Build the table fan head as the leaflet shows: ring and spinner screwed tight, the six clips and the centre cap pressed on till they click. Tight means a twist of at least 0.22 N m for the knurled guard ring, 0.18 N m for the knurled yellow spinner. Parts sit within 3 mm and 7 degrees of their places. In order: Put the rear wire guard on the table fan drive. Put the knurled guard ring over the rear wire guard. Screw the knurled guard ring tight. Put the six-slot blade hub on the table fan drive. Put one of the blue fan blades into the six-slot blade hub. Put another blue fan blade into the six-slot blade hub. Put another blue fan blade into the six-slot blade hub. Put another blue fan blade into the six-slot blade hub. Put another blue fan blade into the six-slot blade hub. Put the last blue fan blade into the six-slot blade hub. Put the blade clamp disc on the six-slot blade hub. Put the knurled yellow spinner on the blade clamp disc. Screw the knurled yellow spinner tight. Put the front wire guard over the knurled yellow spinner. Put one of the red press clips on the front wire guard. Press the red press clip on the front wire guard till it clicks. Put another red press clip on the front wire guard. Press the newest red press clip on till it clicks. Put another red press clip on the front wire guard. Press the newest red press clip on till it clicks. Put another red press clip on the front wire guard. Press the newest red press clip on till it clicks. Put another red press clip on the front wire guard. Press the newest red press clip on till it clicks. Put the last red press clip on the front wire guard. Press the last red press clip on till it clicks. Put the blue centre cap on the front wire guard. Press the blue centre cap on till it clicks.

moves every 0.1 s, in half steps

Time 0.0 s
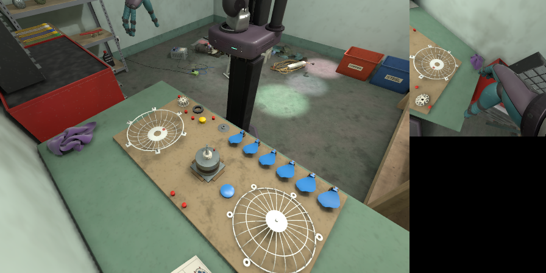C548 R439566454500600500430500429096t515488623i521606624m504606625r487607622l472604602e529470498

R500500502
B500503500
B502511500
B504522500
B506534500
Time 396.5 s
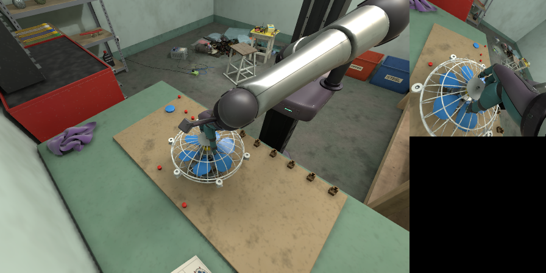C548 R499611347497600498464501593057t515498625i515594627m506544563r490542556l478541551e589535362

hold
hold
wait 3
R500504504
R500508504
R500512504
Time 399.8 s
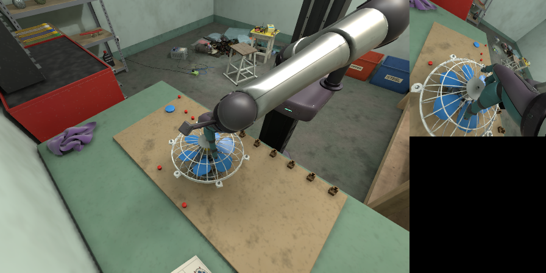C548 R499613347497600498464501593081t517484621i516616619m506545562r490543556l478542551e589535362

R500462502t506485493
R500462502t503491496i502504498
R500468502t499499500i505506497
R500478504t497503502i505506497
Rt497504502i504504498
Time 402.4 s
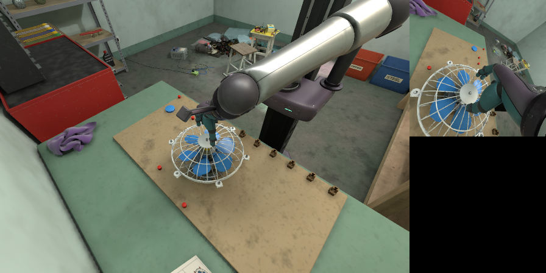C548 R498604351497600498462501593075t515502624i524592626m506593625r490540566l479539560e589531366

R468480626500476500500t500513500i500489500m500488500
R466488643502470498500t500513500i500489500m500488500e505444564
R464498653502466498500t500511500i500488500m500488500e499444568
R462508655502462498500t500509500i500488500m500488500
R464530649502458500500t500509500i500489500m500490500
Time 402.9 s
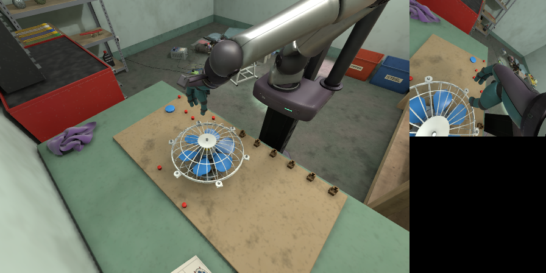C548 R490602379499600498444501583039t515519625i524574625m506573625r490540566l479539560e589519379

R466560639502454500500t500502500i500495500m500495500
R472592620502454500500t500503500i500497500m500497500
R476616600502456500500
R481626582502462500500t500507498i500496499m500496499r500500499l500500498
R483626572502468500500t500503500i500498500m500499500r499500500l500500499
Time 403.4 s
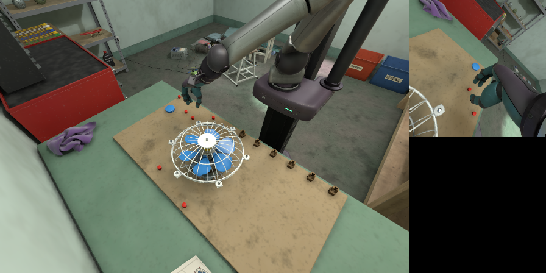C548 R485618401500600499423501563028t515524625i524567626m506567625r490540566l479539560e578515385

R485614562502476502500t500501500i500501500m500501500
R487598552502482502500r500500501l500500501
R491576540500488502500i500501500
R496556530
R498534520
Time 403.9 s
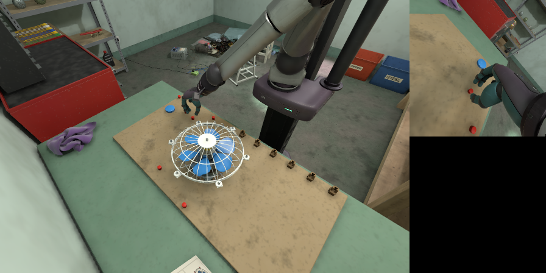C548 R482640412500600500414500550026t515527624i524567625m506567625r490540566l479539560e561521381

hold
R500506504
hold
hold
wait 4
R502514502
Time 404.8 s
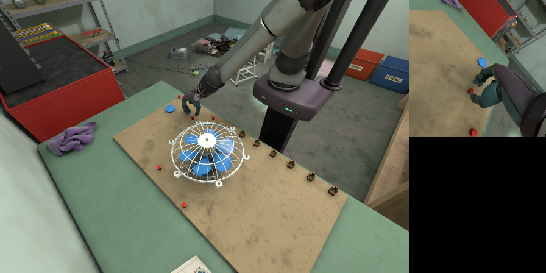C548 R482642413500600500414500550026t515527624i524567625m506568625r490540566l479539560e558522380

R502528502
R502536504
R502532502
R502522502
hold
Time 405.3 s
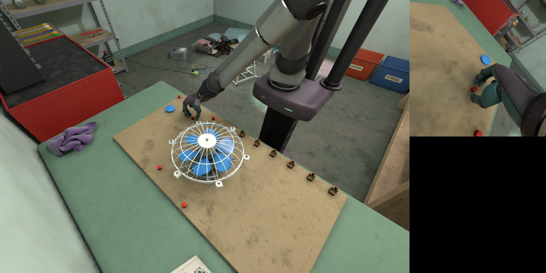C548 R482648414500600500414500550026t515527624i524567625m506568625r490540566l479539560e554526377

hold
R500500502500500498500
hold
R500498502
hold
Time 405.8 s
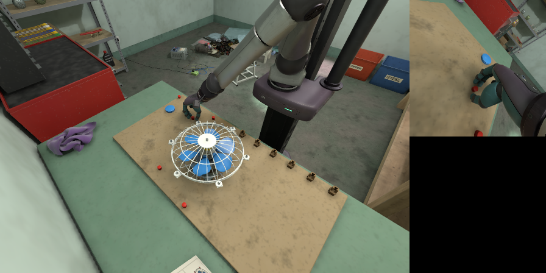C548 R482648414501600500414501550026t515527624i524567625m506568625r490540566l479539560e554526377

Rt500505500i500495500m500495500
hold
Ri500495500m500495500
Rt500504500i500495500m500495500
Rt500504500i500495500m500495500
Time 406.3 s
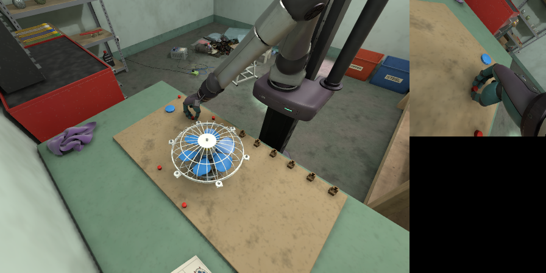C548 R482648414501600500414501550013t515533624i524560626m506560625r490540566l479539560e554526377

Ri500495500m500495500
Rt500499500i500498500m500495500
Ri500500499m500495500
Rm500497500
Rt500507498i499496499m500499499r500500499l500500499
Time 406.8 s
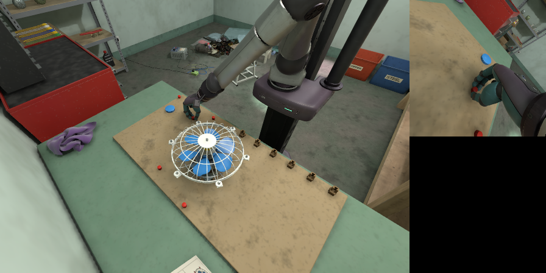C548 R482648414501600500414501550010t515531624i524558625m506555626r490540566l479539560e554526377

Rt500508498r500500497l500500497
Rt500507499m500500499
Rm500499499r500500497l501500497
Rt501506499m500498499r500500497l501501498
Rl501501498
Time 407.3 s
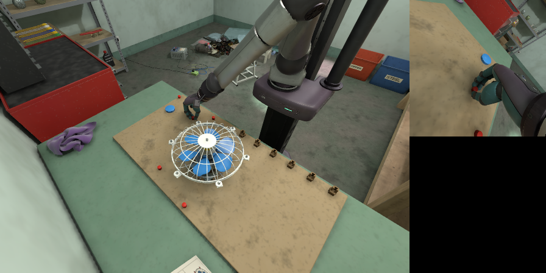C548 R482648414501600500414501550008t514534625i524558626m506556625r490540561l479540555e554526377

Ri500496499r500501498l500501498
Rr500501498
hold
R500498502
R500488500
R502472498500498500500t502506498r500501499l500500499
R504448490500492500500
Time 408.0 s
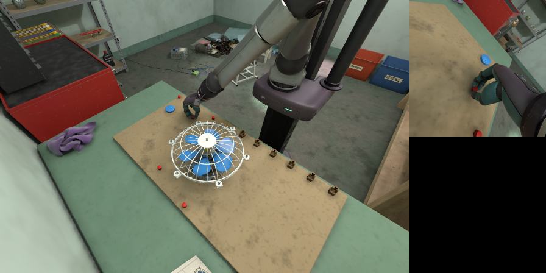C548 R482647414501600500414501550008t515534625i524557626m506556625r490541560l479541554e555525378

R506424482500484500500
R508394472500472500500
R511374464500460500500
R513368458500450500500i498495498
R513378454500446500500t501507498r499500499
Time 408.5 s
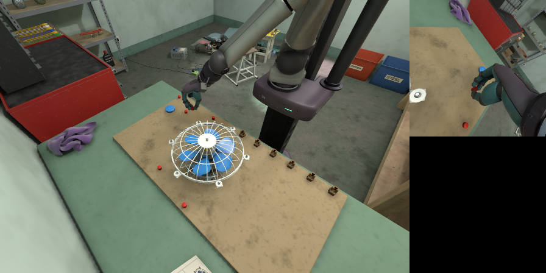C548 R483628408501600500406500535008t515534624i524557626m506556625r490542559l478541553e571510396

R515406448500452500500t501508498i498494498m500497499r499501499l500501499
R517434440500462500500i499494498r500501498
R521466422500468500500r500501498l500501499
R523486408500472500500t501506498i499495498m500499499r500500499
R524502406500474498500l501500500
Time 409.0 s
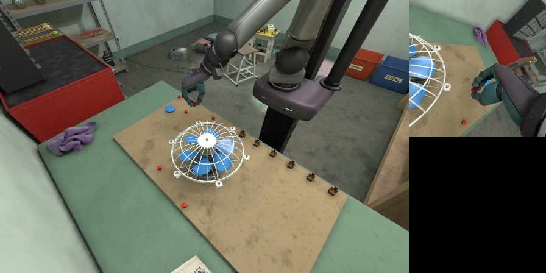C548 R487612393500600501400500502007t515534624i524557625m507556625r490543557l478542552e580504413

R521508416500480498500r500500501l501499501
R517510436498486498500t501506499
R513506454498492500500
R506502474
hold
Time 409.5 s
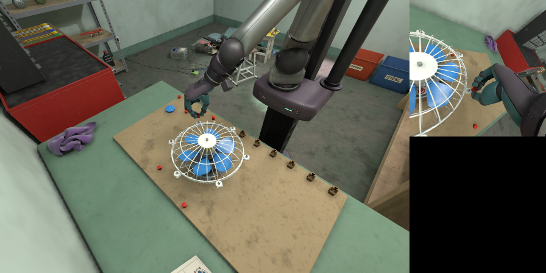C548 R490614380501600501400501492008t515533625i524557625m507556625r490543558l479541553e580505409

hold
R502500502
hold
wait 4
R498510502498500502500
R496522504496500502500
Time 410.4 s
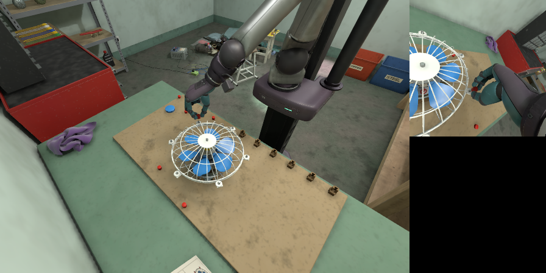C548 R490614379501600500400501492008t515533625i524557625m507556625r490543558l479541553e580505409

R498526504
R498522502
R500516502
R500514502
hold
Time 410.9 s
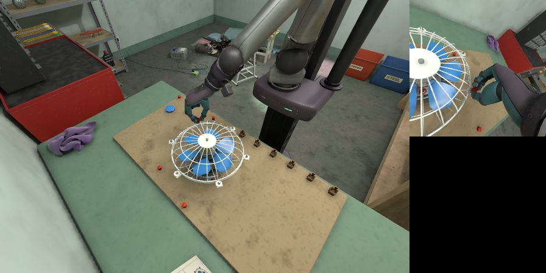C548 R490619379500600499400500492008t515533625i524557625m507556625r490543558l479541553e578506405

hold
hold
hold
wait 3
Rt500503499i500498499m500499500
Rt500501500i500499500m500499500
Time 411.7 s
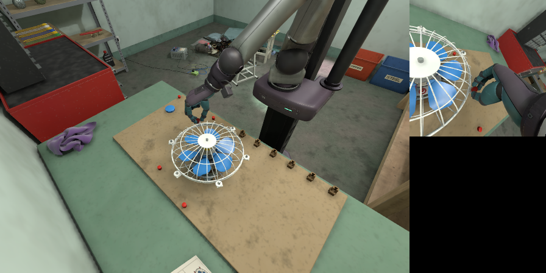C548 R490619379500600499400500492009t515533625i524557625m507556625r490543558l479541553e578506404

Rt500498500i500502500m500502500
Rt500496500i500504500m500504500
Rm500504500
Rt500498500i500503500m500504500r500500501l500500501
Rt500501500m500503500r500499504
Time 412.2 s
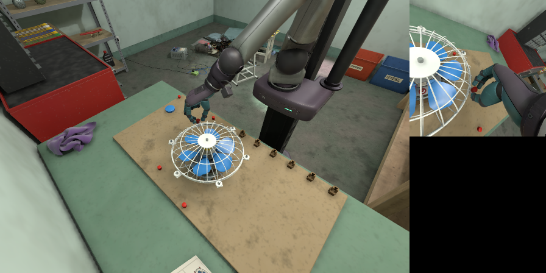C548 R490619379500600499400500492016t515529625i524561625m507560625r490542558l479541553e578506404

Rr500499504l500499502
Rr500500503l501498503
Rr500500502l501498503
R502500502500500504500r500500502l501499503
R506500502498500510500r500500502l500500502
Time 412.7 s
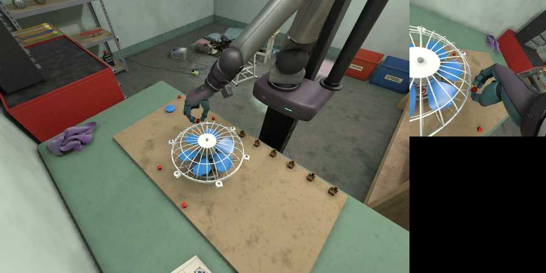C548 R490619379499600499400499492016t515531625i524562625m507562625r490542563l479539557e578507404

R508500502498500514500r500500502l500500502
R508498502498500514500
R506498502500500510500r500499501l500500501
R504498502r500499501
hold
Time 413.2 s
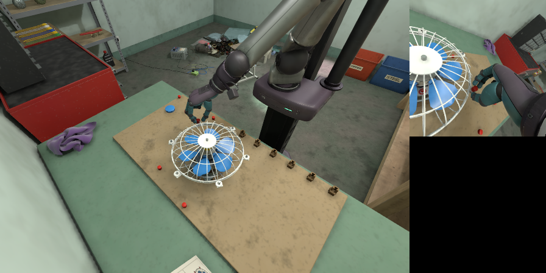C548 R491619379492600498401491492016t515531625i524562625m507562625r490541566l479539559e584508398

Rl500500501
hold
hold
Rt500506500i500495500m500495500
hold
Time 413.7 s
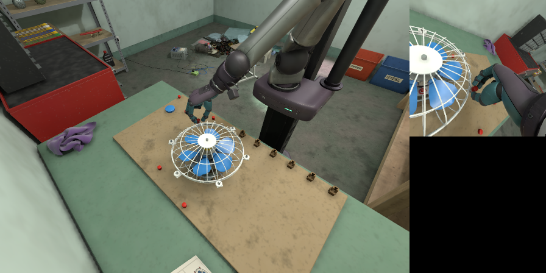C548 R491619379492600498401491492014t515532625i524561625m507561625r490541566l478539560e584508398

Rt500506500i500495500m500495500
Rt500502500i500499500m500499500
Rt501511496i499495498m499495498r500500499l501501499
Rt502521492i498490496m499491495r500500497l501500497
Rt503527488i497486494m499487493l501500497
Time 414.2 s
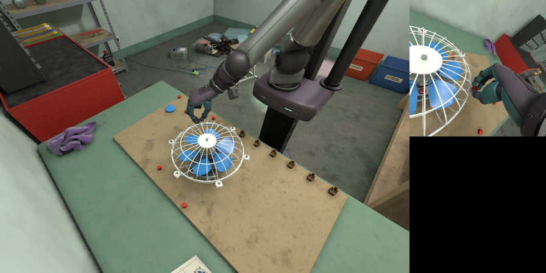C548 R491619379492600498401491492006t515537624i524559626m506558625r490541565l479539559e584508398

R500498502r500500497l501500497
Rt504525489i496485494r500500497l501500497
hold
Rr500500497l500500498
hold
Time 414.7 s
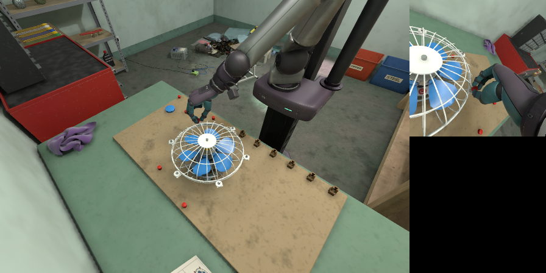C548 R491619379492600498401491492005t514538624i523559625m506557625r490540560l479539554e584508398

Rr500501497l500501498
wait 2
R502504502r499501498l500501499
R502508502
R502512502
R502514502498500500500m499489495r500502499l500501499
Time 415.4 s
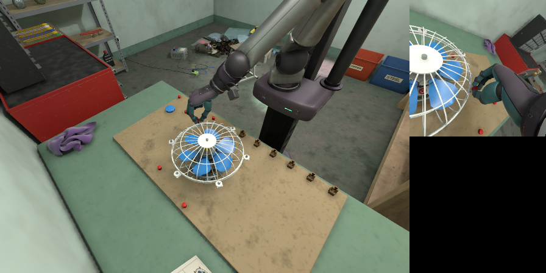C548 R491620379491600498401491492005t514538624i523559625m506557624r490542556l479541552e584509397

R502514504494500500500
R502514504490500498500
R500512504496500494500
R500510502506500490500
R502510498514500496500
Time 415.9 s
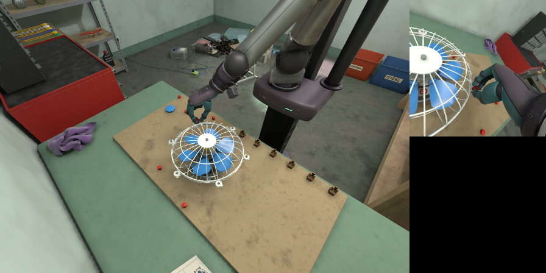C548 R491620379493600495401493492005t514538624i523559625m505557624r490543556l478542551e582508400

R504510498516500504500
R506510500506500512500
R506510502496500514500
R504512504492500504500
R500508504496500494500
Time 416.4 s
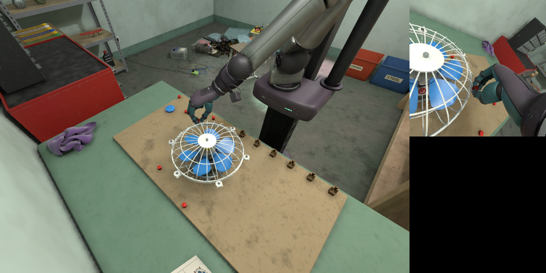C548 R491620379488599499401487492004t514539624i523559625m505557624r490543556l478542551e587511393

R498502504
R498494504
R498492502
R498490502
Rt503523490i497483493
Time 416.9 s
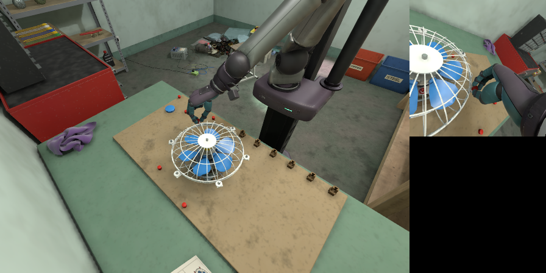C548 R491620379491600498401491492005t514538624i523559626m505557625r490543556l478542551e584509398

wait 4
R500494504
hold
hold
Rt502512496i499491497m500495498
Rt501500500i500499500m500501500
Rt500498500i500502500m500502500
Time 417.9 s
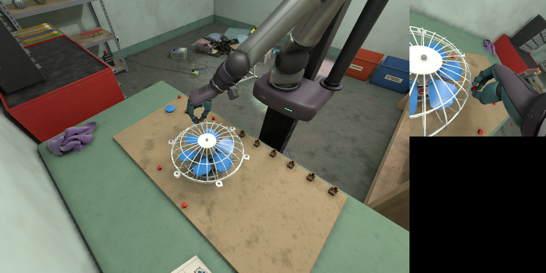C548 R491619379491600498401491492007t515537624i524560626m505557625r490543556l478542551e584508398

Rt500496500i499504500m500504500
Rt500493500i500507500m500507500r500499502l500499501
Rt500493500i500505500r500496504l501497503
Rt500496500i500501499m501503500r500499505l501498505
Rm501501500r500499503
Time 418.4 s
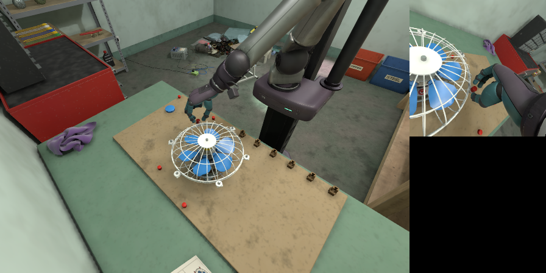C548 R491619379491600498401491492021t514529624i523565625m506564625r490541560l479539555e584508398

Ri500499500r500501504l500500502
Rl500500503
R500494502r500500503
R500484502l500500503e502492524
R500476502r500500502e503488532
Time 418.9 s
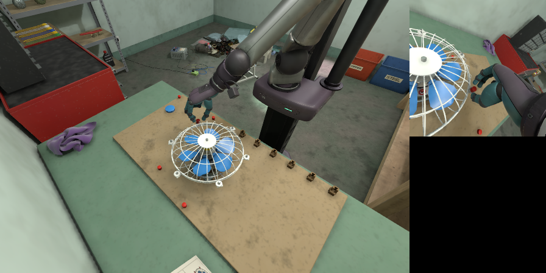C548 R491618379491600498401491492021t514529624i524565626m506565625r490541564l478539559e585508399

R502474502r500499501e505488534
R502478504r500499501e506492526
Rr500499501e504496516
R500494502
hold
hold
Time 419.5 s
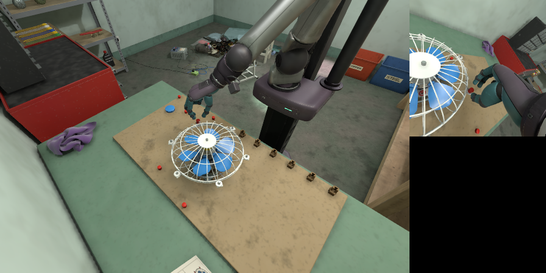C548 R491614379491600498401491492021t514529624i524565626m506565625r490540566l478539559e586506404

hold
R508496520500504500500t501497500i500502500m500503500
R517494540500510498500
R531494571500520496500
R541496591500528496500i500501500
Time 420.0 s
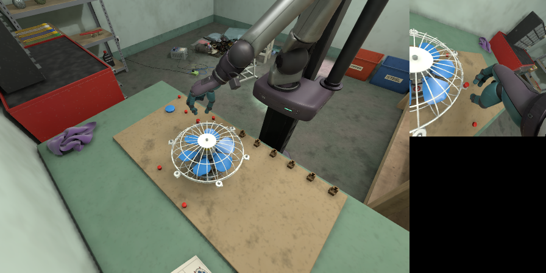C548 R494613386492600499400492499026t515526624i524567626m506567625r490540566l478539559e588506407

R544504601500534494500
R544514595500538494500
R537540583500544494500
R531564571500548492500
R525588560500548492500
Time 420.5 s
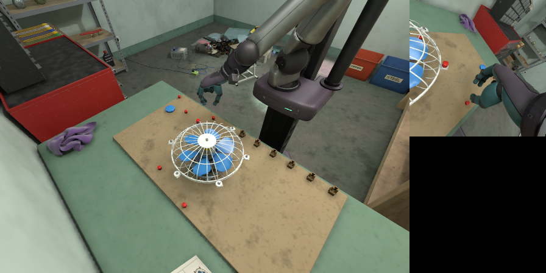C548 R502620404496600500404496528026t515526624i524567626m506568625r490540566l478539559e595507404

R521604550500546492500
R517602544500538494500
R515592536500528496500
R512570528498518496500
R510550520
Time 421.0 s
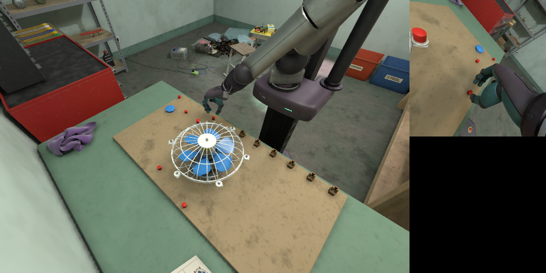C548 R506639412500600500413500549026t515526624i524567626m506568625r490540566l478539559e582518380

R506530514
hold
hold
R500500502
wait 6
R500512502
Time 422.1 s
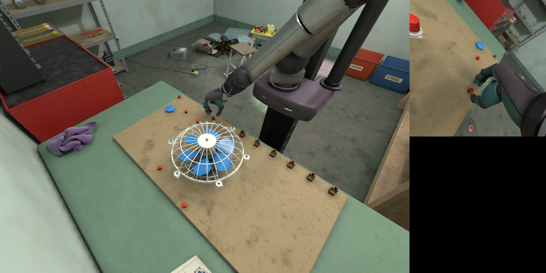C548 R506642413500600500413500550026t515526624i524567626m506568625r490540566l478539559e579520377

R500526502
R500534502
R500532502
R500522502500500502500
hold
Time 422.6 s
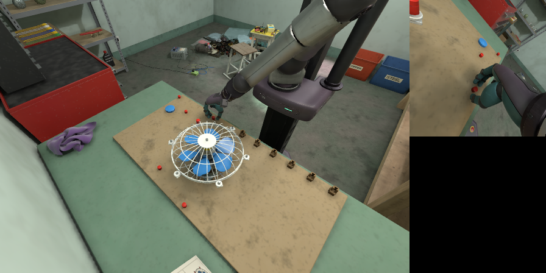C548 R506648413500600500413500550026t515526624i524567626m506568625r490540566l478539559e574525371

hold
hold
hold
Rt500505500i500494500m500495500
hold
Ri500494500m500495500
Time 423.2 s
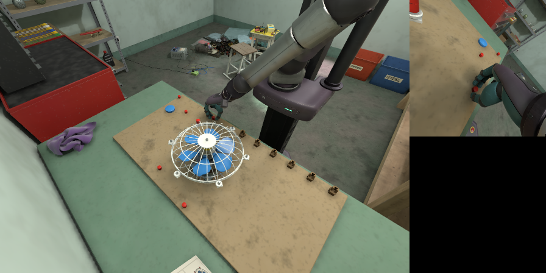C548 R506648413499600500413500550017t515530624i524562626m506563625r490540566l478539559e574526370

Rt500504500i500494500m500495500
Ri500494500m500495500
Rt500504500i500494500m500495500
Rt500504500i500493499m500495500
Rt500499500i500498499m500497500
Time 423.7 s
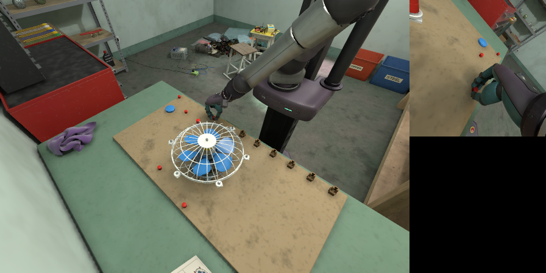C548 R506648413499600500413500550009t515533625i524555626m506557626r490540566l478539559e574526370

Rt500505499i499497499m500498499
Rt501510497i499496499m500497498r500500497l501500498
Rt501511497i499496499
Rt501511497i499494498m499496498r500500497l501501497
Rm499495498r500500497
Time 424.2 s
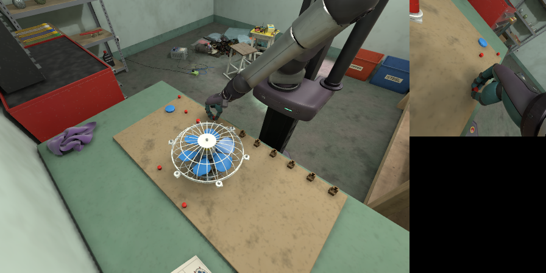C548 R506648413499600500413500550007t515534624i524554626m506557625r490540563l479540557e574526370

Rr500500497l501500498
Rr500500497l500500498
hold
R500498502t501509497r500501497l500500498
R500488500
R502472498500502500500r500501498l500501498
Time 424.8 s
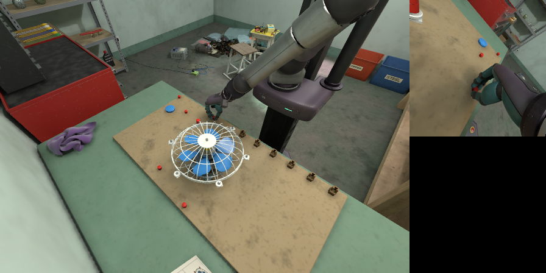C548 R506648413500600500413500550007t515534624i524554626m506557625r490541558l479540553e575526371

R504448488500506500500
R508424478500510500500r499501498
R515396464500518500500
R519376454500526500500r499501499l500501499e622442606
R525366442500534498500e616458602
